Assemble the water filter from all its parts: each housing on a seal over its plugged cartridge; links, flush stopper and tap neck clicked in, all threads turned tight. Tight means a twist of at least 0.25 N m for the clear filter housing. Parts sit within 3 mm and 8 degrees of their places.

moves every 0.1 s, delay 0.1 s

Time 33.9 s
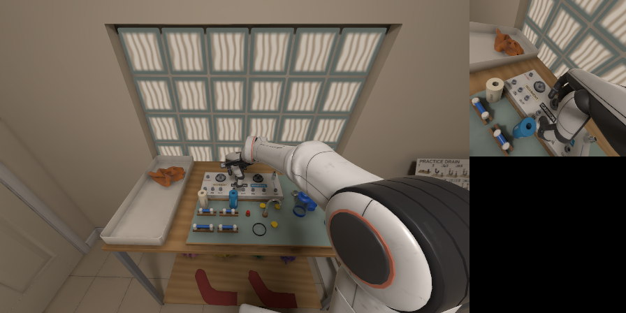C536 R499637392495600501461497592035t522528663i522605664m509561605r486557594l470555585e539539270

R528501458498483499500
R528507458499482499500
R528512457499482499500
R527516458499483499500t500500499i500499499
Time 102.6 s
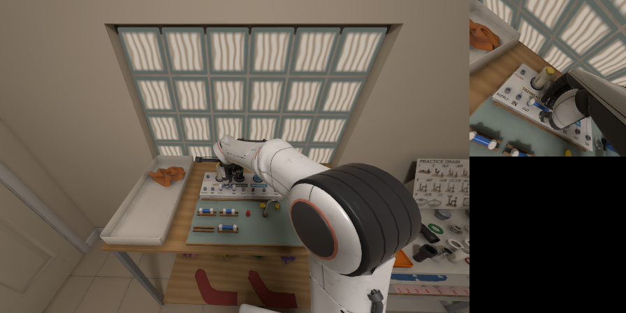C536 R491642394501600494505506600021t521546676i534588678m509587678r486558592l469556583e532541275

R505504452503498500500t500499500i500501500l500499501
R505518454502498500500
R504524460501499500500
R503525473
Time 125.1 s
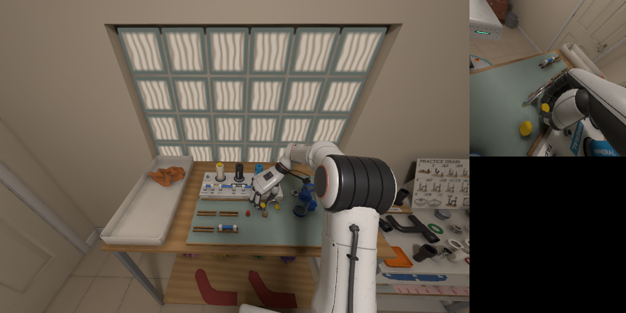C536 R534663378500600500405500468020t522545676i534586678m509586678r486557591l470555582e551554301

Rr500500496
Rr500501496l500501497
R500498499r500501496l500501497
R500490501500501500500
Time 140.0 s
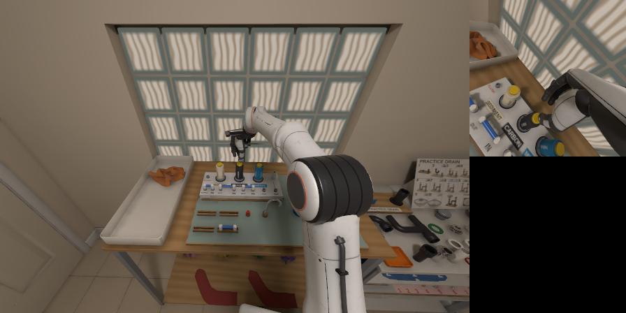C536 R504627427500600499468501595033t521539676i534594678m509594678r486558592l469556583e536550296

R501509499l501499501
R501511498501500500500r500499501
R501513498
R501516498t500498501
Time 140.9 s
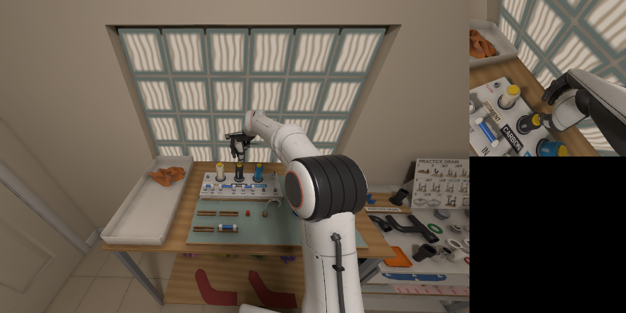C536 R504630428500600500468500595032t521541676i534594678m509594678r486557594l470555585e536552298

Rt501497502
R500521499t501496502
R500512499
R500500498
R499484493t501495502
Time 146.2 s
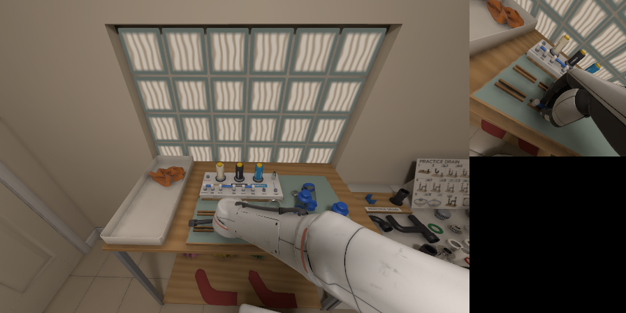C536 R492660348500600501503499600006t521553676i534580678m509580678r486557590l470555581e546536246

Rr500501496l500501497
Rr499501496l500501497
R500493500
R500481500r499501496l500501497
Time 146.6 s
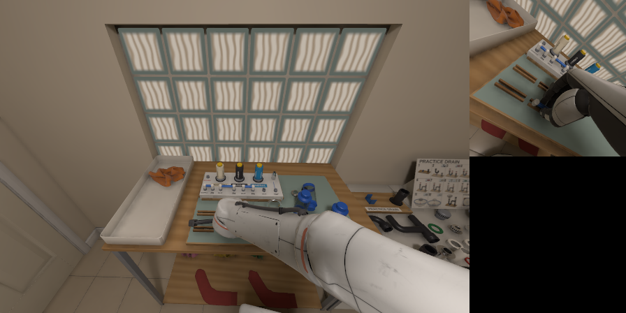C536 R492660348500600501503499600006t522553676i533580678m510580678r486558585l470557577e546536246

R509476508
R524480522499500500500
R535487532498501500500r500502498l500501498
R539490536498501500500
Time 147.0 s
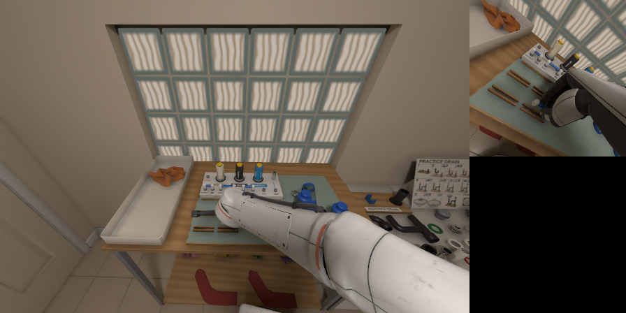C536 R497652353500600500503500600006t522553676i533580678m510580678r486558581l469558574e547537243

R540492536
R540493536499500499500r500502499
R540493536499500499500
R540492536499500499500
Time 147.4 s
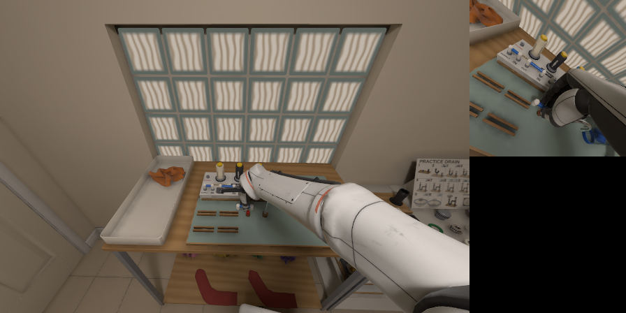C536 R513649368500600496503504600006t522553676i533580678m510580678r486560580l469559572e544536249

R540492536499500499500
R541493536499501499500
R540494535499501499500
R539493535499500499500
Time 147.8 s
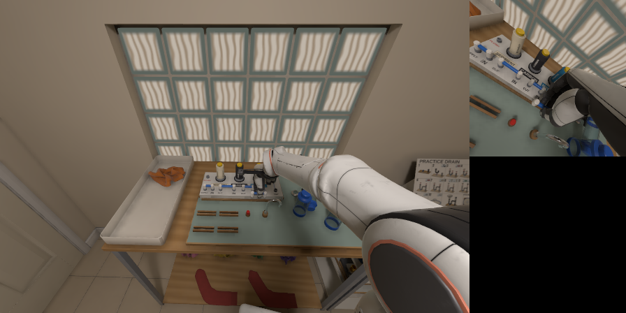C536 R528646382500600493503507600006t522553676i533580678m510580678r486561579l469559572e543537261

R532497529499500499500
R522504518
R512507508
R504504502
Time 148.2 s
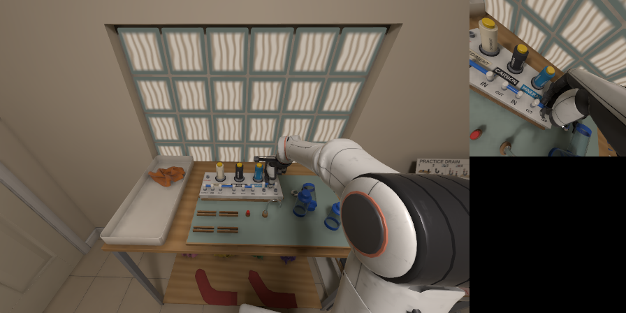C536 R544645396500599489503511599006t522553676i533580678m510580678r486561579l469559572e545540273

hold
hold
hold
hold
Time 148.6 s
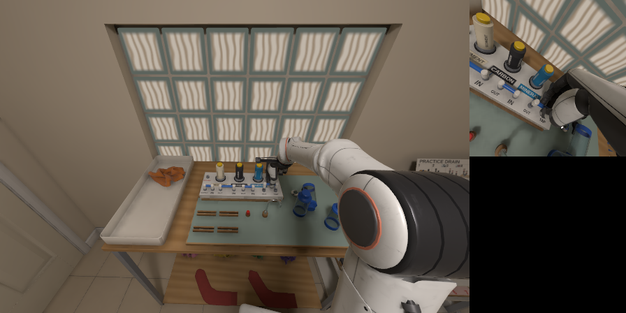C536 R545646397501600490503510599006t522553676i533580678m510580678r486561579l469559572e545540274

hold
R499498498
hold
hold
hold
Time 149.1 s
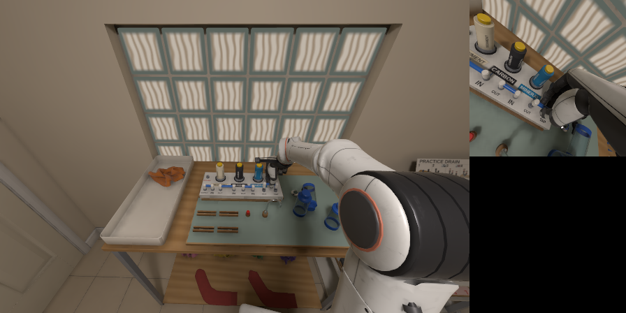C536 R545646397501600491503509600006t522553676i533580678m510580678r486561579l469559572e545540274

R501505500
R501510500499500500500
R501512500
R501511499
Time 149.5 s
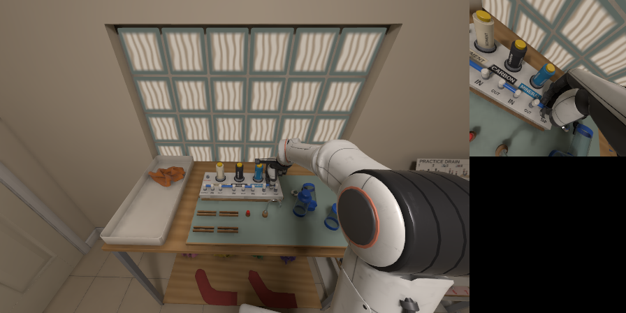C536 R545648397501600490503510599006t522553676i533580678m510580678r486561579l469559572e545541275

R501510498
R500509498i497482492m497481490
R500512498
R500514498
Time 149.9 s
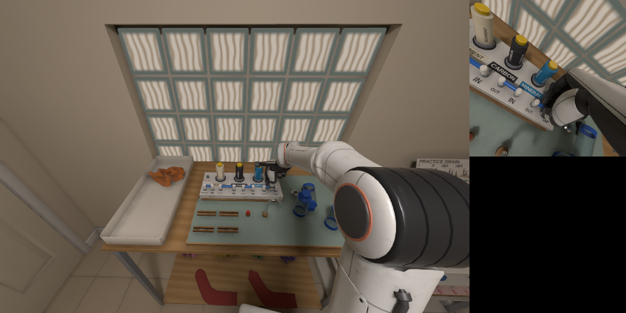C536 R545652397501600490503510599005t522553676i534579678m510579677r486561579l469559572e545541277

R500514498
hold
hold
R500507497
R500502497
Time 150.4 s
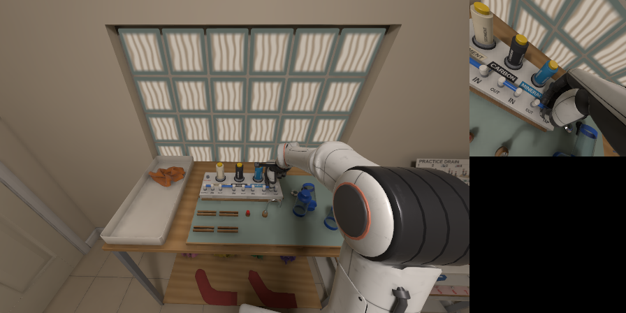C536 R545652398501600491503509600005t521552676i535578677m509579677r486561579l469559572e545541278

R500498498
R500494498
R500494498
R500494498
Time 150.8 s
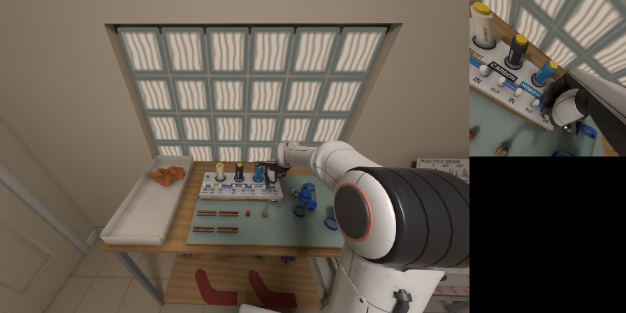C536 R545651397501599489503511599006t522553676i535580678m509580678r486561579l469559572e545541277

hold
Rt504537484i495481492
Rt503528489i496485495m499485493
Rt501510497i499495498m500495498
R500495499t500499500i501500500m500500499
Rt500499500i501501500m500501500
R500495499t500498499i500501499m500501499
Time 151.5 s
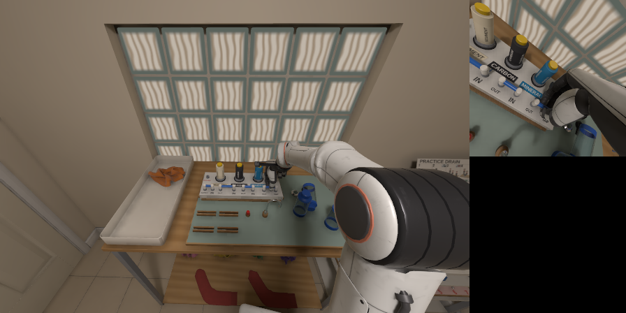C536 R545651397501599489503511599008t522553676i535582678m509582679r486561579l469559572e545541276

Rt500498499i500502499m500501499
R501498499t500495500i499505499m500505499r500499502l500499502
Rt500495501i499505500
Ri499503500r500497508l501497507
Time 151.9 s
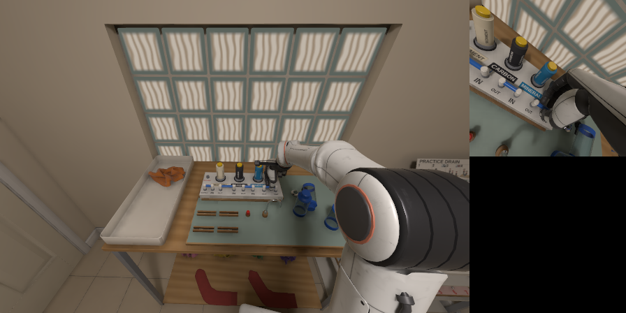C536 R545650397501599490503510599012t521551675i535583677m509583678r486561579l469559572e545541276

Ri499500501r500498505l501498505
Rr500496506l501498508
R500497499r500497505
R500489499l501499505
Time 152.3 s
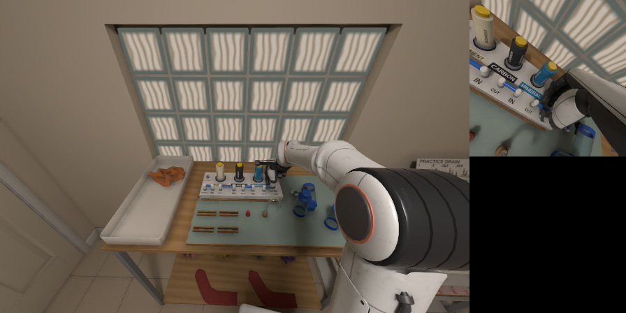C536 R545650397501599490503510599020t521546676i534587678m509588677r486558587l469556579e545541276

R500479499r500500503
R500468499r500501502
R500461499r500501502
R501462499
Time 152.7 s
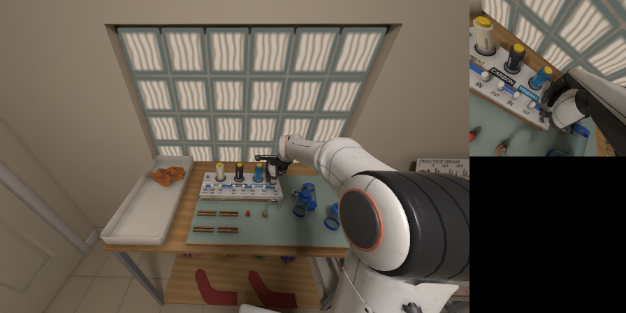C536 R545642397501599490503510599020t521546676i534587678m509588677r486556592l470555584e545540273

R501469499r499501502
R500479499
R500489499
R500495499
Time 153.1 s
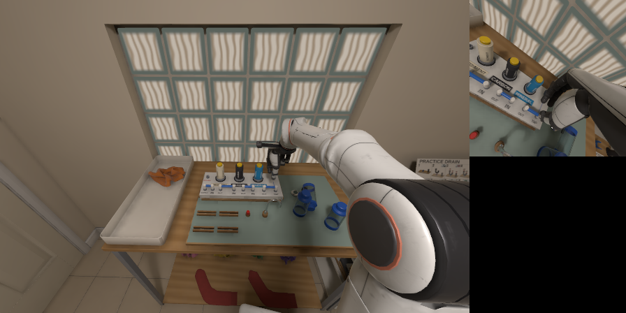C536 R545628397501599490503510599020t521546676i534587678m509588677r486557594l470555584e545539269

hold
hold
hold
Rt500498501i500504501m500499500
Rt499485503i499519504m499491494
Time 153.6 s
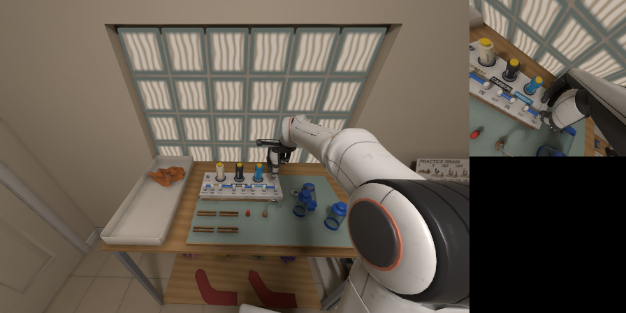C536 R545627397501599490503510599020t521546676i534587678m509588677r486557594l470555584e545539269

Rt499464503i498540503m498474466
Rt500449500i494550499m499473441
Rt501456497i490542494m501486442
Rt501471495m502499467
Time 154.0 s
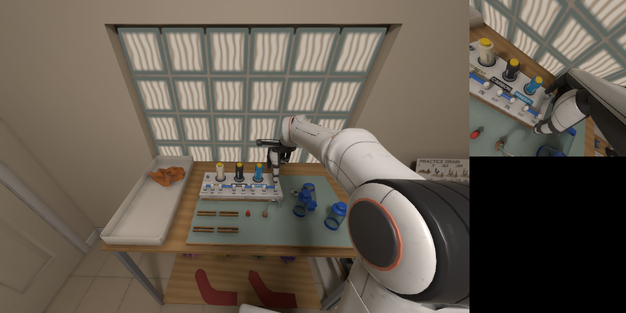C536 R545627397501599490503510599071t521504679i530634681m507559631r486557594l470555584e545539269

Ri494508497m501500489
Rm500501494
hold
hold
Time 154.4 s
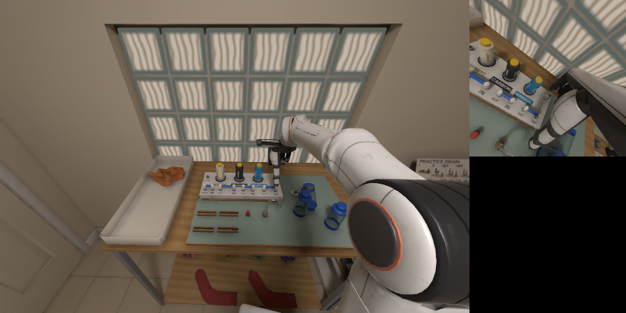C536 R545627397501599490503510599098t521485675i522647677m509561608r486557594l470555584e545539269

hold
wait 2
R504490497t500505501i500498500
R508483494t500508501i499495501
R514485490501500500500t500507501i499496501
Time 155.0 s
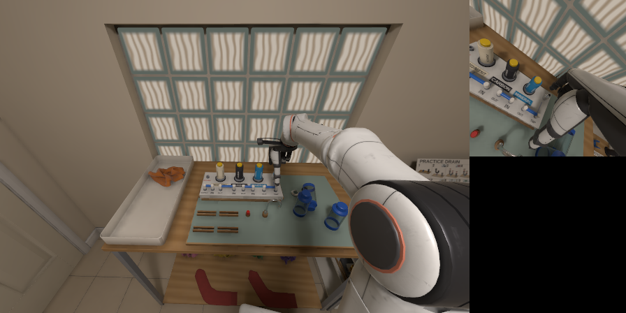C536 R545626396501599489503510599098t521485675i522647677m509562606r486557594l470555584e545539269

R517494488501500500500t500506501i500493501
R518499487t500511502i500487503m500500498r500500499l500501499
R519500487501500500500t500503500i500497500m500500499r501500500l500500501
R519499487i500499500l500500501
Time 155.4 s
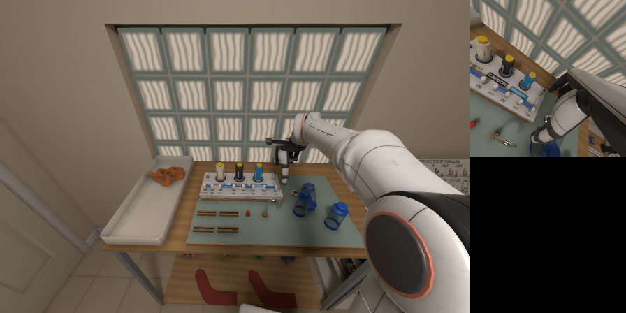C536 R553623392501600491503509600080t522498677i521635679m509562605r486557593l470556584e545538264

R518499487t500509501i500491501m500500498r500501498l501500498
R518500487501500500500t500501500i500500499m500500501r499500500l501500500
R518500487t500504500i500498499
R518499487i500502499
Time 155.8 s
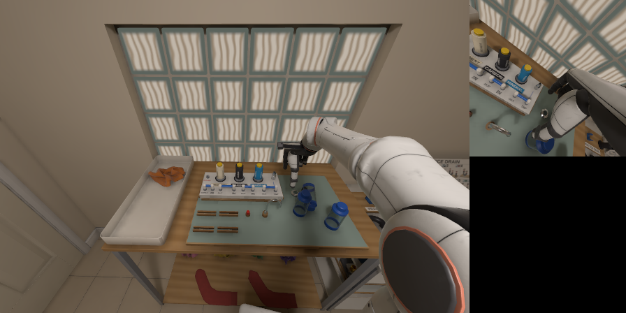C536 R561623386501600493503507600074t522502678i521632679m509562604r486557593l470555584e546537259

R518499487i500496500
R518499488501500500500t500503500i500495500
R518500487
R518500487t500503500i500496500
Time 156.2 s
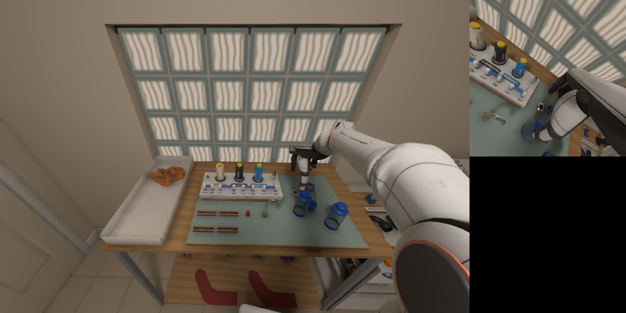C536 R569623381500600494503506600071t522503677i521629678m509562605r486557594l470555585e545537255

R518499487501500500500t500503500i500495500
R519500487
R518499488t500505500i500496500
R518500488t500503500i500495500
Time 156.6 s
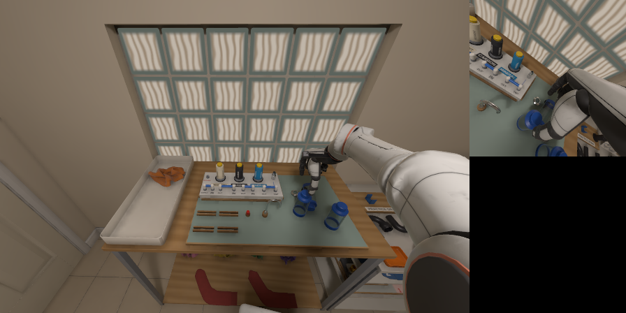C536 R577623376500600495502505600066t522506677i521624678m509562605r486557594l470555585e545536252

R518500487501500499500t500505500
R518500487i500495500
R518499487501500500500t500505500i500495500
R518499487t500508500i500495500
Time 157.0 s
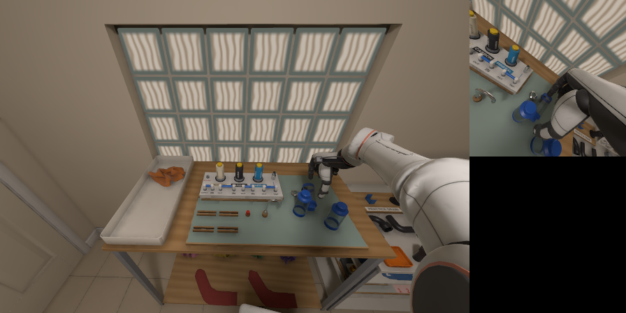C536 R585623371501600497502503600058t522511677i522618678m509562606r486557594l470555585e544536249

R518500487t500505500i500495500
R518500488500500500500t500502500i500498500
R518500488501500500500t500509499i501488499m500500497r500501498l500501498
R518500488t500501500i500498500m500501500r501500500l500501500
